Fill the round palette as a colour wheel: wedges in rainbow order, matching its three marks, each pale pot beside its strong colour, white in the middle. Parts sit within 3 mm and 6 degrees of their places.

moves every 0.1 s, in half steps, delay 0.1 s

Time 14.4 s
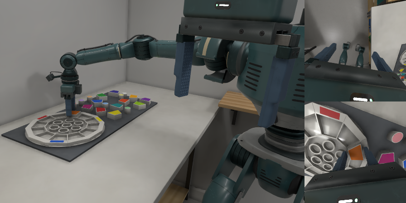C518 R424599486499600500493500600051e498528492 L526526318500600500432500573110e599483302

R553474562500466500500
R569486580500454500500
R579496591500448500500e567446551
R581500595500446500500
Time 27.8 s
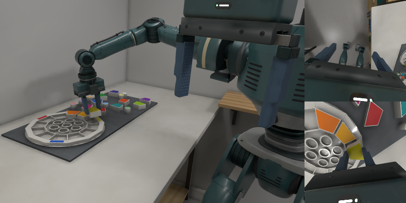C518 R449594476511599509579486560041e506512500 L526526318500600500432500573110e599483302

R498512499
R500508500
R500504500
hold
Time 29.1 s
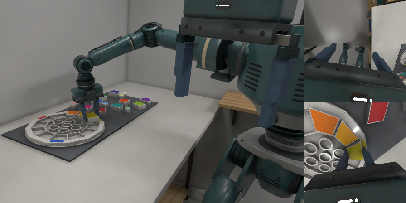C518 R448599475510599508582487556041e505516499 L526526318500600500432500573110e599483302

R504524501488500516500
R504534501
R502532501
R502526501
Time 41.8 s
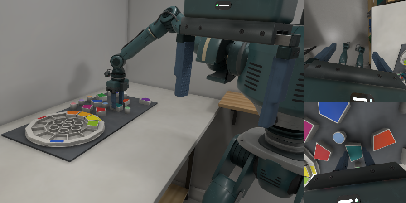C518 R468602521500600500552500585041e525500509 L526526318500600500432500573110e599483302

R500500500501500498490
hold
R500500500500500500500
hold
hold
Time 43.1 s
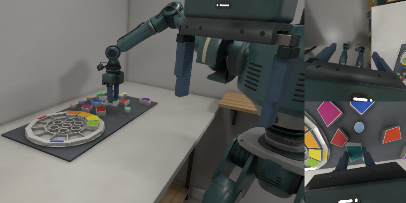C518 R464591507501600499535501594041e525496508 L526526318500600500432500573110e599483302

R455498364493444499500
R455500364493446499500
R455500364492446501500
R453498366492446501500
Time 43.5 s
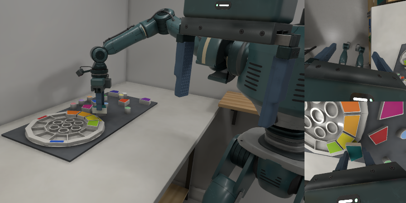C518 R454591479504600495495505600041e515504505 L526526318500600500432500573110e599483302

R455498367493444502500
R457502371492448504500
R463510392492456504500
R472518419493468502500
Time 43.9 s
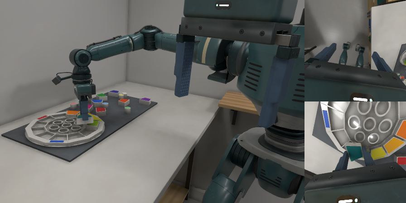C518 R445592451506599492457510590041e502522497 L526526318500600500432500573110e599483302

R485520455497482500500
R494518482
R498514496
R500510500499500502500
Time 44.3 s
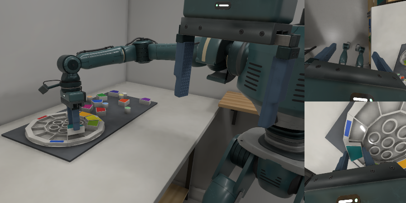C518 R441595440508599490444512582041e497532490 L526526317500600500432500573110e599483302

hold
hold
hold
R502502501500500497500
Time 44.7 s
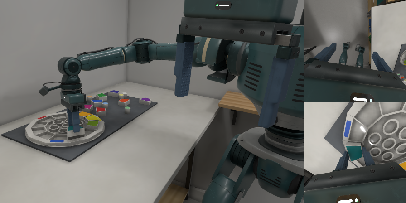C518 R441597440507599490444512582041e497532490 L526526318500600500432500573110e599483302

R503506502
R503510502
R502510501
R499508504
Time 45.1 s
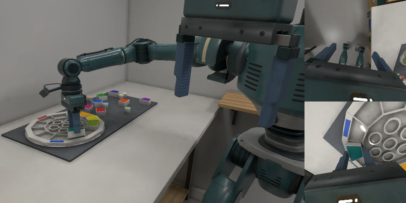C518 R442598440508599490444513582041e497532490 L526526318500600500432500573110e599483302

R497506508503500502500
R498508503514500508500
R501514498522500515500
R501526498517500511500
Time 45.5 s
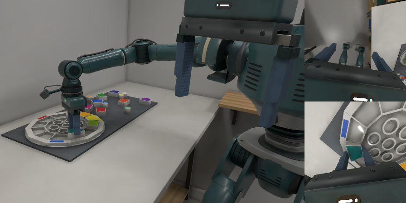C518 R441600441504600496443506582041e497533490 L526526318500600500432500573110e599483302

R501538498
R500534500
R500528500
hold
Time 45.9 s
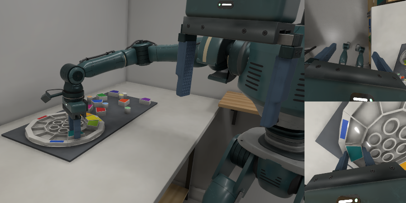C518 R441602441500600501444499583041e496534489 L527526318500600500432500573110e599483302

hold
hold
R501512498500500500500
R501504498
R501500498
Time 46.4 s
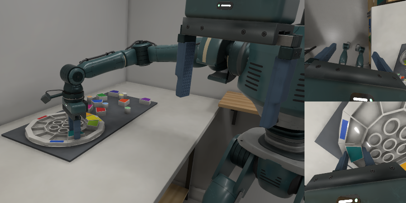C518 R441603441500600501444499583041e496534488 L527526318500600500432500573110e599483302

R501498498500500500510
hold
hold
hold
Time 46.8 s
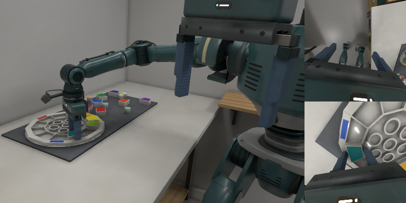C518 R441602440500600501444499583051e496534489 L526526317500600500432500573110e599483302

R498498499
R499482502
R501466506500502500500
R513458523500506500500
R525462543500512500500
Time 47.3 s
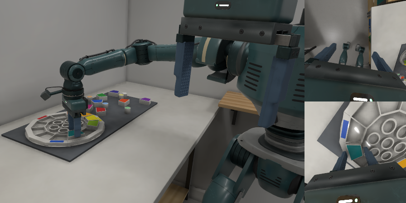C518 R441599441500600501444499583051e496533489 L526526318500600500432500573110e599483302

R541472574500520500500
R554484596498528499500
R561494610500532497500
R563498611500532497500e570406538
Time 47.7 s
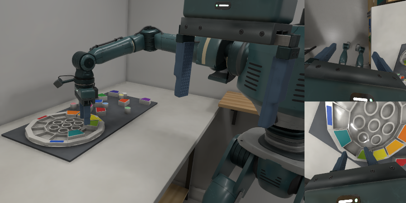C518 R449593455500600501456499590051e505517499 L526526318500600500432500573110e599483302

R564502612501532498500e572418529
R563502614500534500500e571430523
R563502614500534500500e566444517
R561500613498532499500
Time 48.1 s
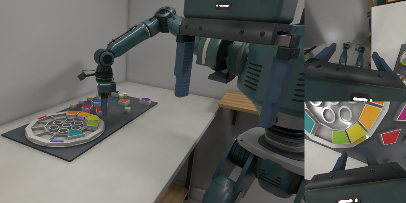C518 R462592478500600501478499598051e519499506 L526526317500600500432500573110e599483302

R563500611500532497500
R561500613501532498500
R561500613500532500500
R560500614500532500500
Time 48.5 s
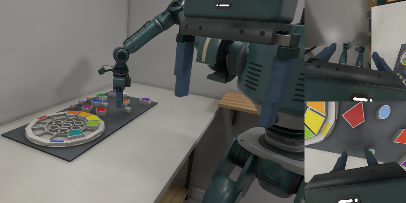C518 R475592502500600500502500600051e533491509 L526526318500600500432500573110e599483302

R561500613500532500500
R561502613501532498500
R560500614501532498500
R558502613501532498500
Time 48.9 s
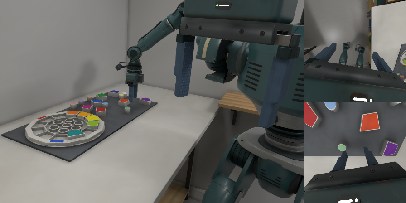C518 R488592526500600500525500597051e544490511 L526526318500600500432500573110e599483302

R554506602500530500500
R547514586500524500500
R531518558503516500500
R515518530503508500500
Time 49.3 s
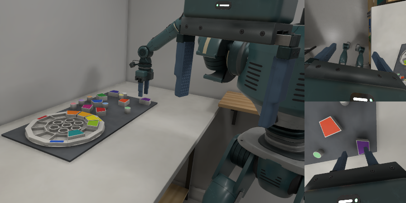C518 R500594547500600499545501589051e551495515 L526526318500600500432500573110e599483302

R504514511
R500508503
R500504500500500500500
hold
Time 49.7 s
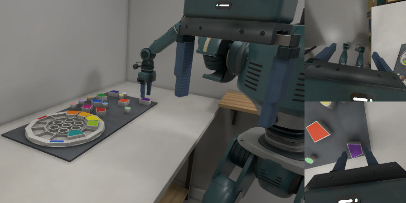C518 R502597551500600500548500588051e551498515 L526526318500600500432500573110e599483302

hold
hold
R503514500
R507526498500498500500
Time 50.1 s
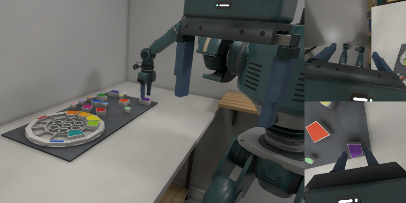C518 R502597551500600500548500588051e551498515 L526526318500600500432500573110e599483302

R505530497
R501522498500500500460
R500510500500500500460
R500502500500500500460
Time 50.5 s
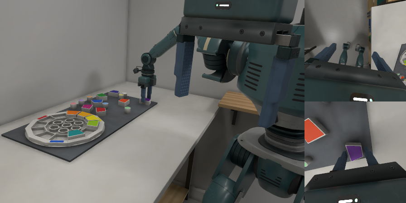C518 R503602551500600500548500588047e550501516 L526526318500600500432500573110e599483302

R500500500500500500460
R500500500500500500490
R500500500500500500490
R500500500500500500490
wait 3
R500470500
R502444501
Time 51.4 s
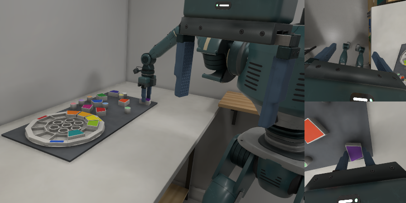C518 R503602551500600500548500588041e550501516 L526526318500600500432500573110e599483302

R502440501
R500456500
R500476500
R500492500
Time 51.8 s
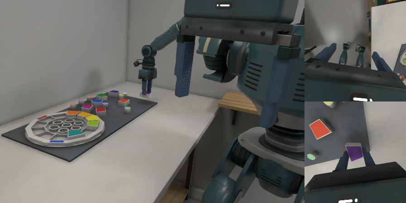C518 R503592551500600500548500588041e553495515 L526526317500600500432500573110e599483302

hold
hold
B497498504
B491492514
B482484529
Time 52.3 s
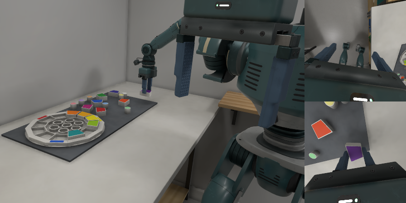C518 R503591551500600500547500588041e553495515 L527526317500600500432500573110e599483302

B473475543
B467469553
B464466557
B465467556
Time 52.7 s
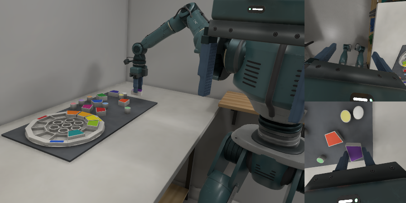C518 R488591552500600500537500593041e543495522 L538526323500600500424500565110e612483316

B469472550
B477478539
B485486525
hold
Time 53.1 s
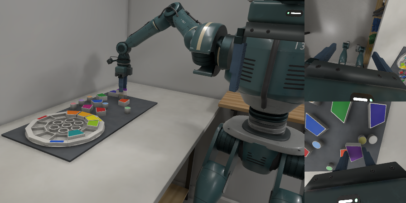C518 R470591551500600500523500597041e528495529 L552526332500600500415500553110e626483335

hold
hold
hold
hold
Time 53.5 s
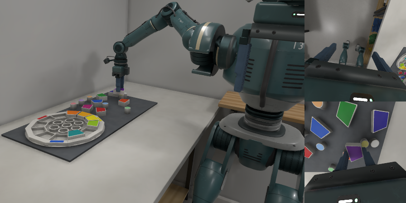C518 R468591551500600500522500598041e526495530 L554526333500600500414500552110e627483338

hold
hold
R491500485500504500500
R481500467499506502500
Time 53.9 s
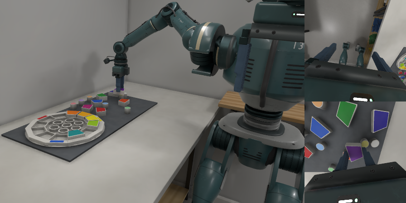C518 R467591551500600500522500598041e526495530 L554526333500600500414500552110e627483338

R464500436499512502500
R452500413499518502500
R441500394498522503500
R437500389498524503500
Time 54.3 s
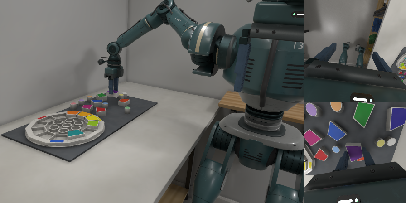C518 R459591536498600499532501595041e520493527 L554526333500600500414500552110e627483338

R434500387498524503500
R434500387496524502500e437498460
R434500387495524503500
R436500388495524503500
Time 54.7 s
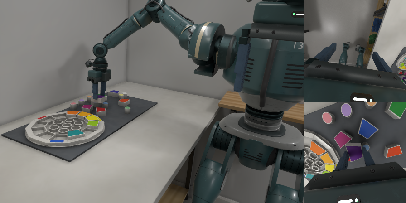C518 R445591512496600498548504588041e508491519 L554526333500600500414500552110e627483338

R435500389498524503500
R433500388498524503500
R433500388498524503500
R433500388495524503500
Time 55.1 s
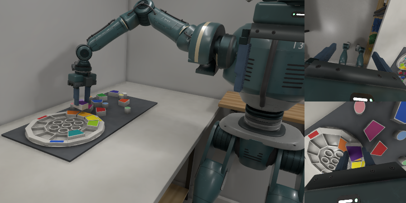C518 R431591489493600496562507578041e496495511 L554526333500600500414500552110e627483338

R433500388495524503500
R432498387495522503500
R430498386496522505500
R432502392496522505500
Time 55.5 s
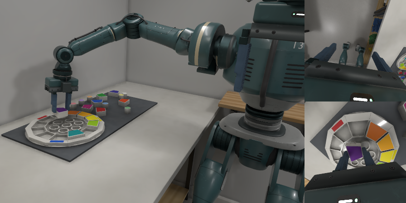C518 R417591465491599495574510567041e485509503 L554526333500600500414500552110e627483338

R441510410496520505500
R456516430496516505500
R475514457
R489510481
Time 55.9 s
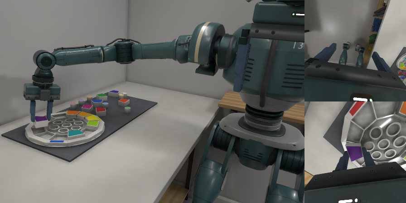C518 R407594448489599494582513556041e478534491 L554526333500600500414500552110e627483338

R495508496
R498508499
hold
hold
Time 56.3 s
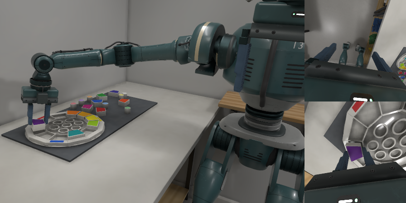C518 R407596447488599494582513556041e478537488 L554526333500600500414500552110e627483338

hold
R501506498498500499500
R501514498
R504514501498500499500
R505508504500500497500
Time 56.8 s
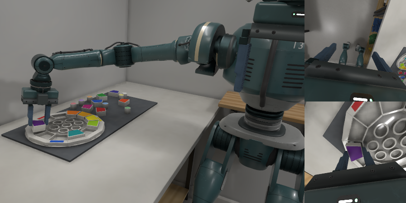C518 R407598447489599493582513556041e478537488 L554526333500600500414500552110e627483338

R499506504509500489500
R494512498515500481500
R495526496514500483500
R497534498
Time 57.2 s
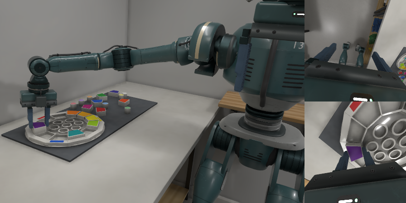C518 R407600447497600498583504556041e476541480 L554526333500600500414500552110e628483338

R498532499
R498524499
R498526499
hold
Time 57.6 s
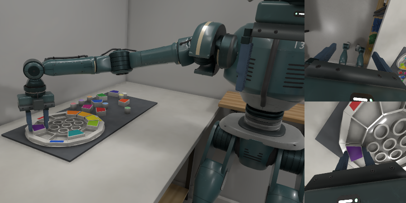C518 R407602447500600500583500556041e476543475 L554526333500600500414500552110e628483338

hold
hold
R500512500
R502502501
R502500501
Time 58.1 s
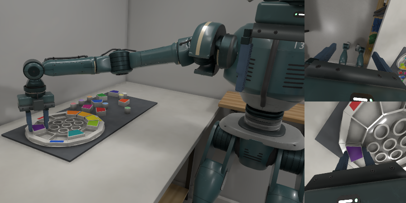C518 R407602447500600500583500556041e476543476 L554526333500600500414500552110e628483338

R502498501500500500510
R502498501500500500509
R500498500
hold
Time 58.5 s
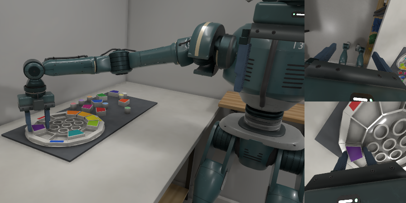C518 R407602447500600500583500556050e476542477 L554526333500600500414500552110e627483338

R500498500
R500484500
R500468503500496500500
R507460513500484500500
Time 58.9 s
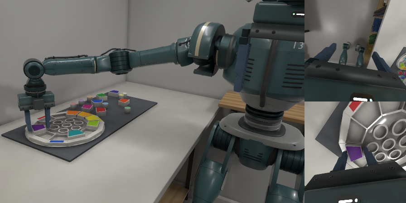C518 R407601447500600500583500556050e476542477 L554526333500600500414500552110e627483338

R513462528500468500500
R521474550500448500500
R529488564500430500500
R535498571500420500500
